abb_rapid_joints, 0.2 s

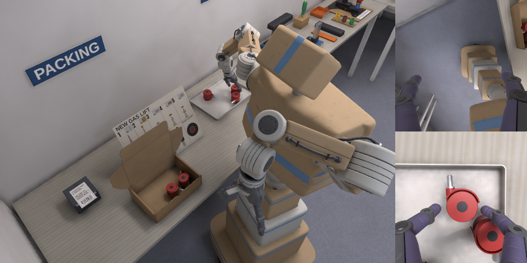R joints 96 123 -146 75 -49 -9 -60, -155 -679 51, -33 -10 -94, -31 95 0, 64, tips 0 -41 146, 0 40 146. L joints 152 25 -119 101 -84 53 -115, 334 237 495, 0 0 -100, 0 -100 0, 126, tips 0 75 146, 0 -74 147. Torso joints 565. Base. Camera 602 569 1276, -25 -62 -74, -91 41 -4
T_ROB_R: MoveAbsJ [96.1,123.4,-146.2,75.4,-48.7,-9.0,-60.3], vmax, fine, tool0;
T_ROB_R: g_MoveTo 64.4;
T_ROB_R: Set_thumb [0.0,-41.0,145.7];
T_ROB_R: Set_index [0.0,40.0,146.3];
T_ROB_L: MoveAbsJ [151.7,24.6,-118.5,101.0,-83.8,53.0,-115.1], vmax, fine, tool0;
T_ROB_L: g_MoveTo 126.1;
T_ROB_L: Set_thumb [0.0,74.6,146.0];
T_ROB_L: Set_index [0.0,-74.0,146.6];
Set_torso [564.6];
Set_base [0.0,0.0,0.0];

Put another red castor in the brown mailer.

T_ROB_R: MoveAbsJ [96.1,123.4,-146.2,75.5,-48.6,-9.1,-60.3], vmax, fine, tool0;
T_ROB_R: g_MoveTo 58.2;
T_ROB_R: Set_thumb [0.0,-36.0,145.7];
T_ROB_R: Set_index [0.0,34.9,146.3];
Set_base [-0.1,-0.1,0.0];
